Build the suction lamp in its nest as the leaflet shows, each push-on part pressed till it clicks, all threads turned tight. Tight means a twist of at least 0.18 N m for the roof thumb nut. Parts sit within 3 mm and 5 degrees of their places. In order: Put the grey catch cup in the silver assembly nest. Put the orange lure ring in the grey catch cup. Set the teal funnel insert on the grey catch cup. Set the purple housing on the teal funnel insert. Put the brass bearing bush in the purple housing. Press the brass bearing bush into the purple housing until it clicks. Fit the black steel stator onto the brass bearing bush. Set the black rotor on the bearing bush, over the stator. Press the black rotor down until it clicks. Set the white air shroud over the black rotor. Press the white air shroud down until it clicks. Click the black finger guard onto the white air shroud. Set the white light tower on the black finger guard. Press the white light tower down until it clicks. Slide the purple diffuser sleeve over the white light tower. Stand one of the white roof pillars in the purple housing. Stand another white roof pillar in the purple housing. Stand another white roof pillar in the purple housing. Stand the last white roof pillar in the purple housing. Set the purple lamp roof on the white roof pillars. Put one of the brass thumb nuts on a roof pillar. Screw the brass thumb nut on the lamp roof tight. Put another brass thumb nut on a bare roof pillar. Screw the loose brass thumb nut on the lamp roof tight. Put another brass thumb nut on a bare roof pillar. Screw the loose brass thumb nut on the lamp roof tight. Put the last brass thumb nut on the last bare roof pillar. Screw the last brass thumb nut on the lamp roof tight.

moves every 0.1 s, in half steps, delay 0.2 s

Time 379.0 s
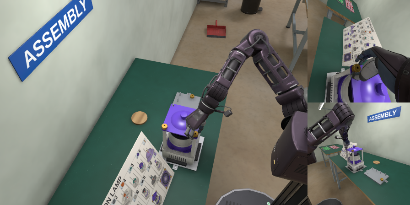C548 R531718397500600500421500439031t512517605i520561605m505561605r492534555l482532548e591658460

R502500496500392500500
R503498495500414500500t500506500i500495500m500496500
R502498496499456502500t500505500i500495500m500496500
Rt500501499i500495500m500496500
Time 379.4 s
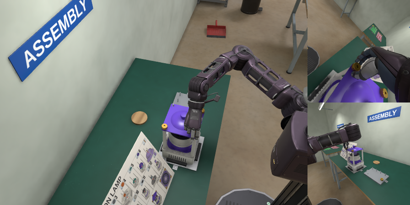C548 R531719397501600500485500401024t512521605i520558605m505558605r492534555l482532550e582678463

R504500497502498501500i500499500m500496500
Rt500506498i500498499m500499499
Rt501513497i499496498m500497498r500500498l501501498
R501500498500526500500t501515497i499495498e515486510
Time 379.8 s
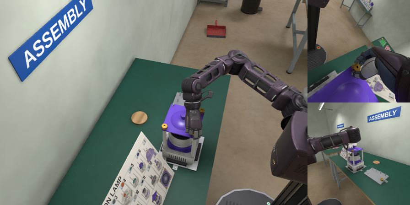C548 R531719397500600500504500400021t512521605i520555606m505554605r492534555l482532550e579680461

R499500497502570501500t502513497m500496499r500500497
R500500496502596501500i499494499l500500498
R500498496500598500500m500495499r500500498e546434510
R500498496498594499500t502514496i499493498m500494498r500500498l500500498
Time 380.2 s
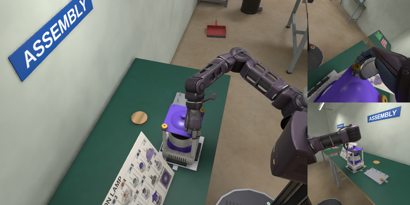C548 R531719398500600501480501402019t512524604i520555605m505555605r492534553l482533548e583677463

R498500495500592500500t502515496i499492498r500500498l501500498e523422480
R498500495500590500500t502516496r500500498
R499500497500594500500t503517495r500500498l500501498
R497500496500602500500r500501498l500500498
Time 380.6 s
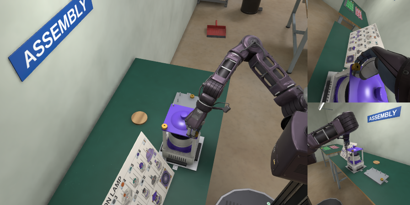C548 R531719397500600501422501438018t512523604i520554605m505554605r492534551l482533546e591662462

R497500496500608500500l500500498
R497500496502610501500e453456416
R497500496502612501500r500501499l500501499e462428380
R496500498502614501500e476420358
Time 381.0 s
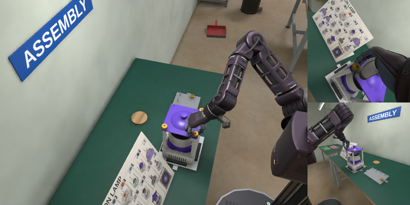C548 R531719397501600499400501506018t511523605i520554605m506554605r492534549l482534544e586652452

R496500498502590501500t502509498i499497499m500497499e483452388
R496498498503544499500t501500500i500501500m500499500r500499501l500499500
R497500501501488498500t501498500i500502500m500501500
R498500499500434500500t500496500i500505500m500504500
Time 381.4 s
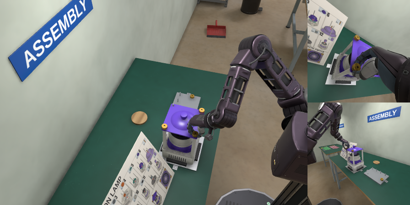C548 R531719397499600500432500573019t511523604i520554605m506555605r492535548l482535543e580639428

R501500498500402500500t500496500i500507500m500507500r500500502l500500501e537516586
R503500499500390500500t500497499m500505500r500500503l501499503
R504500497501390498500r500499503l501499505e542536593
R502500496500398500500t501500500r500498503
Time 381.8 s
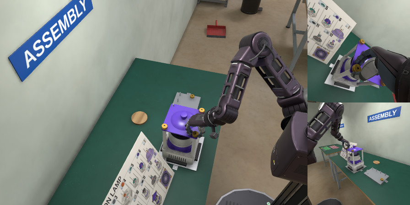C548 R531719397500600500410500544028t512518605i520558605m506559605r492534549l482533543e584641437

R502500496500402500500r500499502
R499500497500410500500r500500502l500500501
R499498497498416499500l500500501e498578557
R499498497500414500500l500500501e482618563
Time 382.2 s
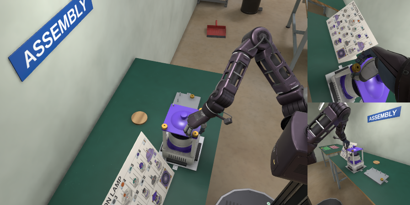C548 R531719397500600501405501468032t512517604i520561605m506561605r492533553l482532548e591649454

R500502500500408500500r500500501l500500501e470628545
R502502501500402500500t500505500i500495500m500495500r500501502l500500501
R501500498500396500500
R503500495499404502500t500505500i500495500m500495500
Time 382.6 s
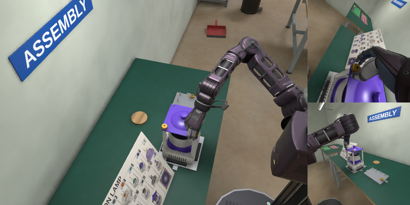C548 R531719397501600500444501417031t512517605i520561605m506561605r492533554l482532549e588670464

R503500495499442502500t500505500i500495500m500495500
Rt500500499i500495500m500495500
Ri500495500m500495500
R501500498500500500500t500506499i499498499m500498499r500500499
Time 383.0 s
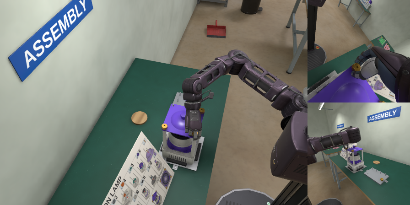C548 R531719397500600500503500400022t513521605i520555605m506555605r492534556l482532550e579681461

Rt501513498i499497499m499497498r500500498l500501499
Rt501518496i499495498m499494497r500500497l501500498
Ri499493498l501500498
Ri499492498m500492497r500500498l501500498
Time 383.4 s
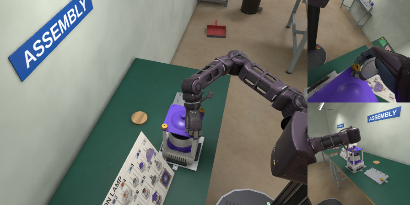C548 R531719397500600499504499400020t513522605i520554605m505554605r492534555l482533549e579681461

R500500496t500510497i499494498m500493497r499500498l500500498
Rt500511497m500494498r499500498l500500498
Rr500500498l500500498
Rr500500498
hold
Rt499512497r500500498l500501498
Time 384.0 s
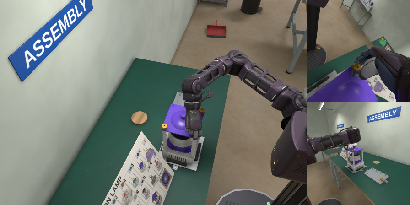C548 R531719397500600499504499400019t513523605i520554605m505554605r492534550l482533545e579681461

R499500497502532501500
R499500497503578499500e543466526
R499500497500598500500t500513497r500501499l500501499
R497500496499598502500t501514496i499493498m500493497e545434509
R497500496499594502500t502516495m500492496
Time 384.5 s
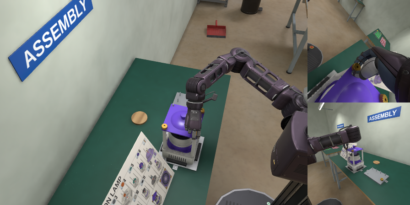C548 R531719397500600501477501403019t513523605i520553605m505554605r492534548l482534543e583677463

R497500496500592500500m500492497r500501499l500501500e518426478
R497500496498592499500
R498500499498598499500
R496500498500606500500
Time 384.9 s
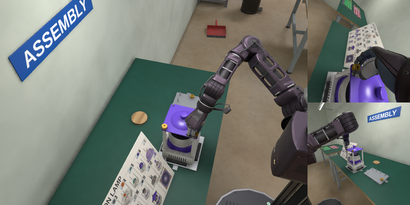C548 R531719397500600501420501440018t512523604i520553605m506554605r492535548l482535543e590663462

R496500498500612500500
R497500496500612500500e458438402
R496500498502612501500e471412367
R498500499502614501500e478424357
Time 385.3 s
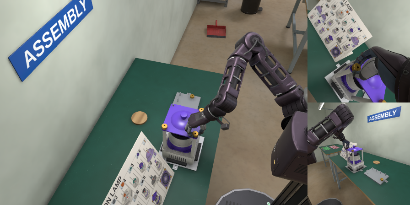C548 R531719397501600500401501512018t512523604i520552605m506554605r492535547l482535543e584653452

R500500500502614501500e482448363
R499500502500610500500t504514497i499495499m499493498r499501500e482474381
R498500499500576500500t502506499i499498500m500497499r500501500
R499500497500530500500t500499500i500501500m500501500r500499500
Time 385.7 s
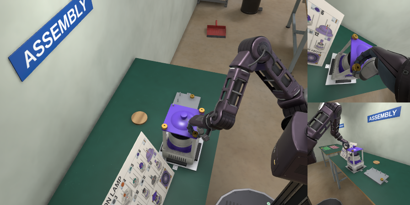C548 R531719397500600500442500582018t511522604i520552605m506554605r492535547l482535543e579638424

R500500500498470499500t500497500i500503500m500503500r500499500
R499500497498420499500t500496500i500505500m500505500e528488550
R502500496498394499500t500495500i500507500m500506500r500500502l500498502e530502587
R504500497500388500500t500496500i500506500r500499503l500499502
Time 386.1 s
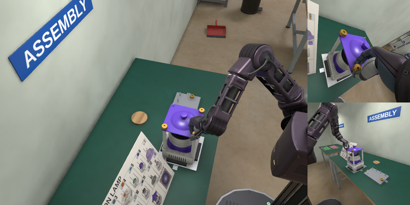C548 R531719398500600500463500593022t511520605i520553605m505555605r492535547l482535543e578637416

R501500498500388500500t501499500r500499506l501498505
R502500496500390500500t501501500l500500503
R502500496498396499500t501502500l500500502
R502500496498402499500r500500502l500500501
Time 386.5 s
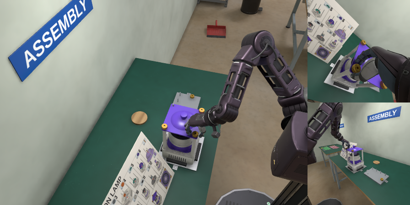C548 R531719397500600500407500537032t512516605i520560605m505561605r492534551l482534545e585639436

R501500498500410500500r500500502l500500501
R499498497500414500500l500500501e510560559
R497500496499416502500l500500501e493596566
R498500499500414500500l501499502e481620560
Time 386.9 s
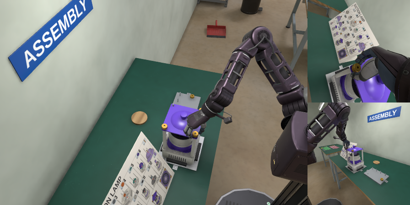C548 R531719397501600500406501465031t513517605i520561605m505561605r492534554l482533548e592648453

R502500501500408500500e470616537
R503502499500400500500t500505500i500495500m500495500
R502500496500392500500
R503500495500410500500t500505500i500495500m500494500
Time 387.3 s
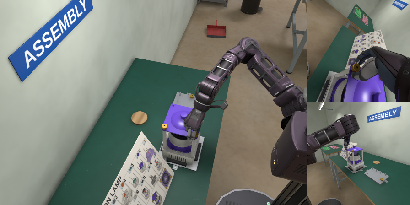C548 R531719397501600500446501416031t513517605i520561605m505561605r492534555l482533550e588670464

R502500496499452502500t500505500i500495500m500494500
Rt500500499i500495500m500494500
Rt500501500i500499500m500499500
Rt500507498i499497499m500497498l500500499
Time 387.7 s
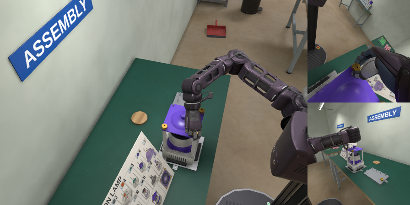C548 R531719397500600500503500400021t513522605i520555605m505555606r492534555l482533550e579680461

R501500498t501514497i499495498m500495497r500500498l500500498
R501500498500522500500t501517495i499492497m499493496e512484506
R500500496503564499500r500500497l501500498
R502498496502594501500m500493498l501501498
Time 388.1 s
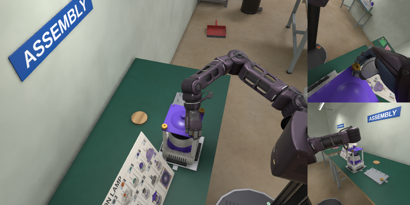C548 R531719397500600500502500400019t513523604i520555605m506553605r492534554l482533549e579680461

R500498496499598502500t503515496i498492498r500500498e547436513
R500498496497594501500r500500498l500500498
R500498496500592500500e524418479
R500498496500590500500r500500498l500500498
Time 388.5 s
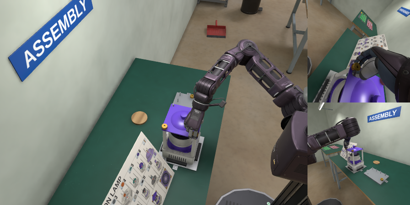C548 R531719397500600501441501419017t511523604i520554605m506552605r492534552l483533547e588670464

R500498496500594500500
R498498495500602500500t504516495i499493498r500500498l500501498
R498498495500608500500
R498498495500610500500e454460418
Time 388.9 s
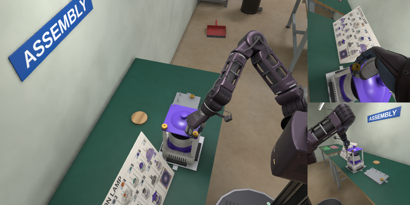C548 R531719397501600500403501475017t511523604i520554605m506552605r492534550l482533544e590656458

R498500495500612500500t505516495r500501499l500501499e462434384
R497500496502614501500e469436370
R497498496504594502500t503509498i499497499m500497499e478458393
R496498496503548499500t500501500i500499500m500499500r500499501l500499501
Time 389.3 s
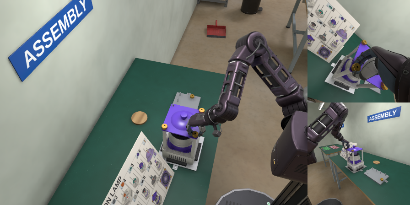C548 R531719398500600499415501553017t511523604i520553605m506552605r492534548l482535543e582645441

R496498498501494498500t500498500i500502500m500502500
R498500499501438498500t501497500i500504500m500504500e520504548
R500500496498404499500t502495500i500507500m500508500r500500501l500500501
R502500496498390499500t503496500i500506500m500508500r500500502l501499503e542528598
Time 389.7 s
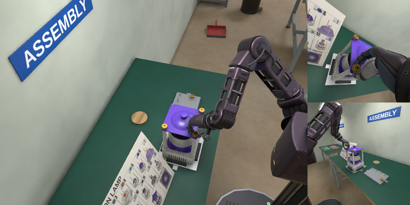C548 R531719397500600500427500569022t509520605i520554605m506554606r492533549l482534544e580640428

R502500496500392500500t502498500m500504500r500501504l500499502
R502500496502396501500t501501500r500500504
R501500498500402500500l500500501
R499500497500410500500
